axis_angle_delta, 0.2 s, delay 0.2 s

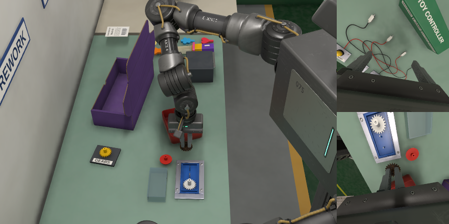R 327 -340 82, 0 1 -100, 92 -40 0, 11. L 669 96 142, 0 0 -100, 19 -98 0, 110. Camera 689 609 1240, -22 -68 -70, -94 35 -4

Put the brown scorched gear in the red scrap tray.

right position: -2.5 -9.1 0.1; rotation: -0.94 0.34 -0.02 0.2; gripper: 0.0
left position: 0.0 0.1 0.0
